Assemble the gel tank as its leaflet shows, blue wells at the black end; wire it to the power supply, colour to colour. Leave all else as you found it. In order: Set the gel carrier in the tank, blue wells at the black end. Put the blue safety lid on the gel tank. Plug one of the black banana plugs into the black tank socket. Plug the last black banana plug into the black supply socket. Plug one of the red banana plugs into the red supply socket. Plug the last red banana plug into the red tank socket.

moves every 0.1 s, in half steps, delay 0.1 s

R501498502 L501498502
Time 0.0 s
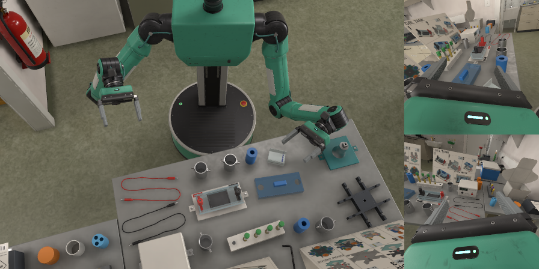C565 R426766390529521407412468465110e373836467 L579803378421514441448535578110e587863464

R501494502 L501494502
R501486502e500488500 L501486502e499488498
R500474504e501476502 L501474502e498474501
R500462504e503466501 L500462504e498462501
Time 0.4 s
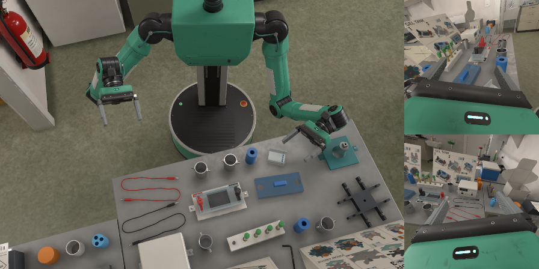C565 R426764390529521407412468465110e373834466 L580801378421514441448535578110e587861464

R502452503e501456497 L500454504e502458499
R501444502e497448490 L501446502e503454494
R501450502e499452494 L501450502e502456495
R501456502e499458498 L501454502e501458497
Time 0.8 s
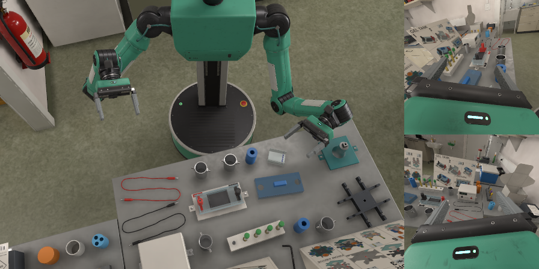C565 R426753391529521407412468465110e373824466 L579791378421514441448535578110e587852464

R499460503e501462502 L501460502e500460500
R499458503e503462501 L501460502e500460500
R502458503e502460499 L501458502e500460500
R502456503e502460499 L501456502e499458498
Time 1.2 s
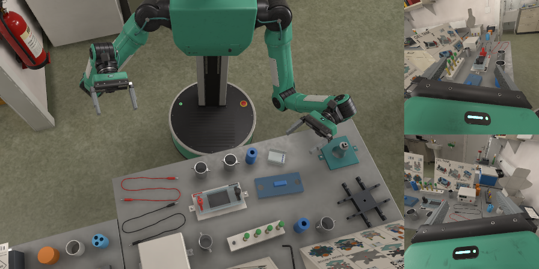C565 R426743390529521407412468465110e373813465 L580781378421514441448535578110e588841463

R501458502e502460499 L499458503e497458499
R501458502e501462502 L499460503e498460501
R501458502e500460500 L501458502e500460500
R500456504e502460499 L502456503e501458497
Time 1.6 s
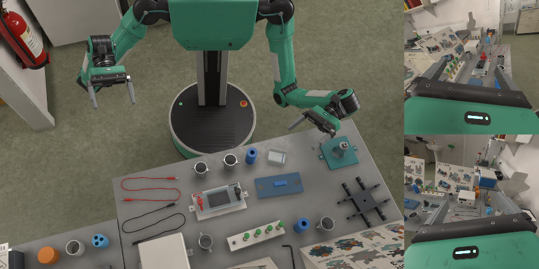C565 R426735390529521407412468465110e373806465 L579773378421515441448535578110e587834463

R500458504e502460499 L502458503e499458498
R502458503e503462501 L501460502e500460500
R501462502e502464503 L501462502e498460501
R501470502e505470509 L501470502e494464506
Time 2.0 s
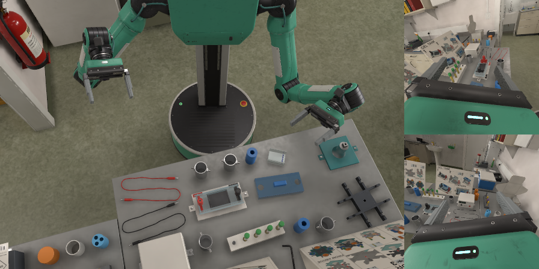C565 R426726391529521407412468465110e373797465 L579764378421515441448535578110e588825463

R501482502e505484509 L501482502e496476505
hold
hold
L497512504505506497470
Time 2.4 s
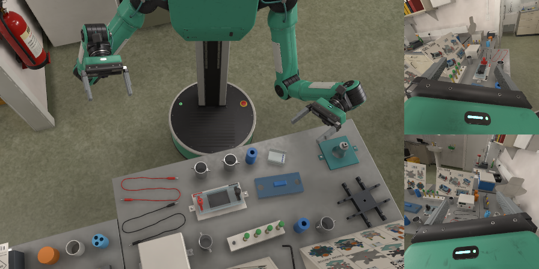C565 R426723390529521407412468465110e374793467 L580761378421514441448535578110e587820465

L495526507510512494500
R500496504 L492540511513518490500e542496513
L491550512516522487500e565490523
L492558514519524485500e582484528
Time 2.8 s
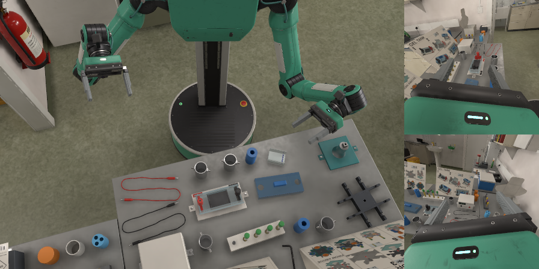C565 R426723390529521407412468465110e373793467 L578768379416524451459531586080e592820466

L493562513521524484500e576478522
L493562513520526482500e575472516
L491562512517526481500e580464513
L492564514516524480500e571464509
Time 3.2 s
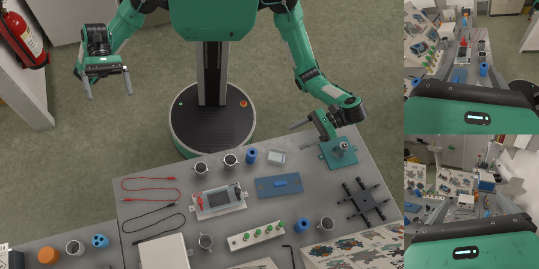C565 R426723390529521407412468465110e373793467 L576782382413540472480521595080e608815471

L492564514516524480500e562462500
L493562513515524478500e552462491
L493564513512522477500e546460488
L495564512510522474500e537460484
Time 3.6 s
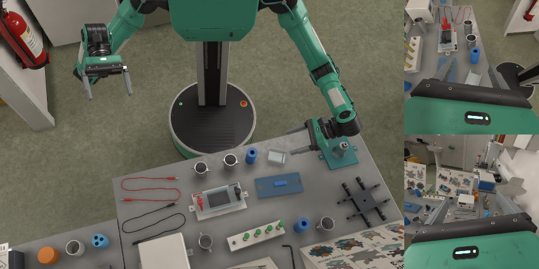C565 R426723390529521407412468465110e373793467 L574797384418556494500511599080e622807472

L495566512509522475500e522468478
L495564512507522476500e521468477
L494560510505520476500e516472475
L498552505504514482500
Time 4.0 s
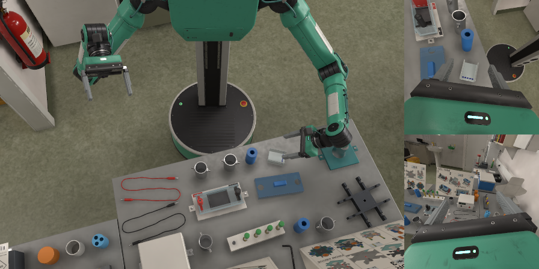C565 R426723390529521407412468465110e373793467 L573813386432572512520502598080e630798467

L498544505503508489500
L500524504
L499506503499500498500
hold
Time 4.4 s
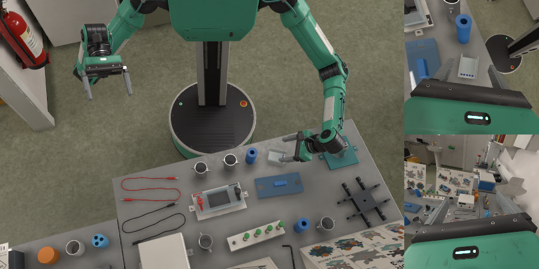C565 R426723390529521407412468465110e373793467 L573819387436575516524500597080e629798467

hold
hold
hold
L499496503
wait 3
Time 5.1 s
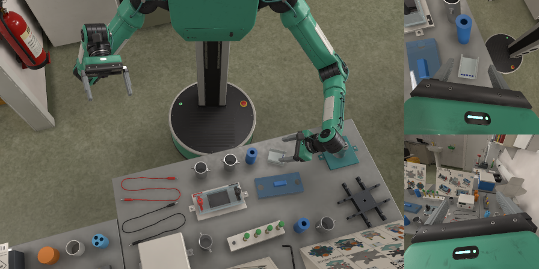C565 R426723390529521407412468465110e373793467 L573819387436575515523500597080e629798467

L492518502
L485540502
L485548502
L490544503
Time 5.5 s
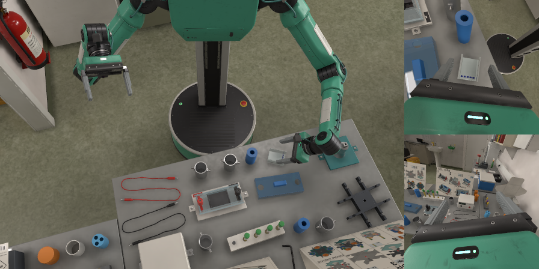C565 R426723390529521407412468465110e373793467 L570825387436575515523500597080e628800467

L495536503
L499528503
L499514503
hold
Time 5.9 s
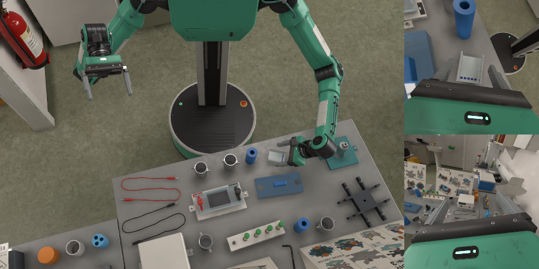C565 R426723390529521407412468465110e373793467 L570833387436575516524500597080e626802468

hold
hold
L501498502500500500497
L501498502500500500497
L501498502500500500497
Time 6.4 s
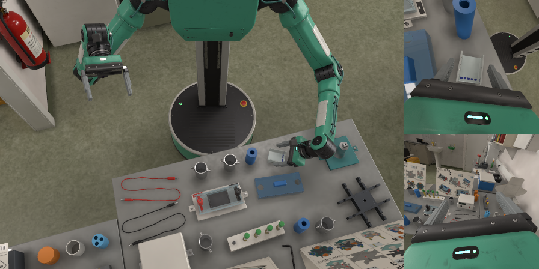C565 R426723390529521407412468465110e373793467 L570833387436575516523500597077e626802469

hold
L500498500500500500497
hold
L499498503500500500497
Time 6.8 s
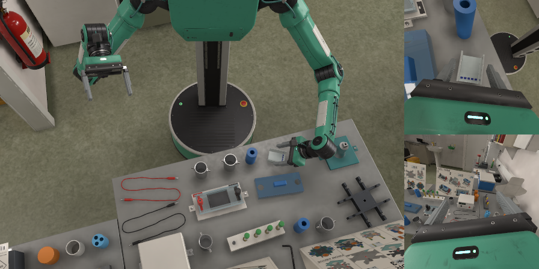C565 R426723390529521407412468465110e373793467 L570833387436575516524500597071e626802468

hold
L499498503500500500497
hold
L501498502500500500497
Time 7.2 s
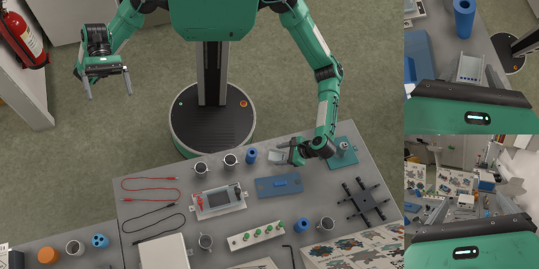C565 R426723390529521407412468465110e373793467 L569833387436575516524500597065e626802468

hold
L501498502500500500497
hold
L499498503498500501497
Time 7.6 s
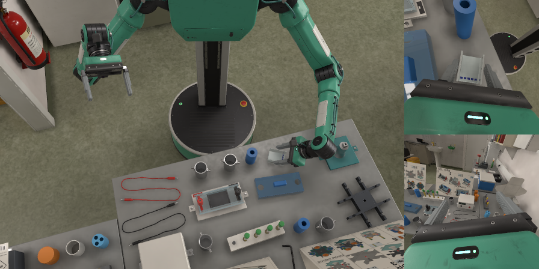C565 R426723390529521407412468465110e373793467 L570833387436575516523499597059e626802468

hold
L501498502500500500497
hold
L499498503500500500497
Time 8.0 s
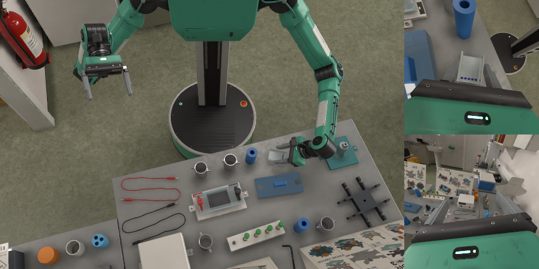C565 R426723390529521407412468465110e373793467 L570833387436575516524500597056e626802469

L499500503500500500497
L500486500499500498497
L500462500499500498497
L490438494500496500497
L475422484497490499497
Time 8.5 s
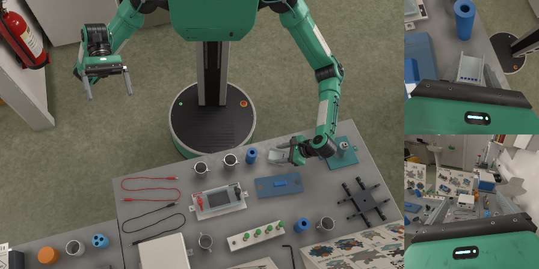C565 R426723390529521407412468465110e373793467 L569829386437576515523500597055e627801468

L459416472496486497497
L446420461496484497497
L435432454497484499497
L431440449497484499497
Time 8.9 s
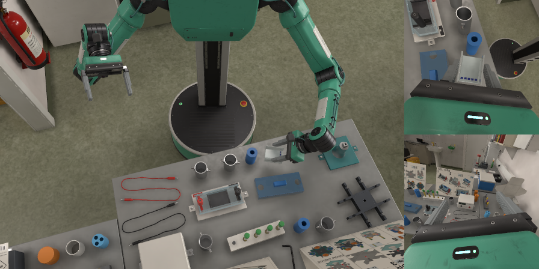C565 R426723391529521407412468465110e373793467 L561812380437577508514502599055e624799460

L425450448496484497497
L422460445496486497497
L420470442496486497497
L419478440496484497497
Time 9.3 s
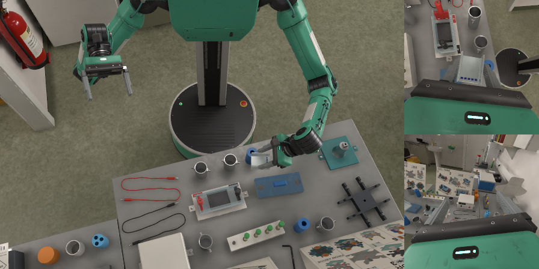C565 R426723390529521407412468465110e373793467 L545802368437578499503504600055e613797447

L417488441496484497497
L417500441495486498497
L420514442495484498497
L421528443496482497497
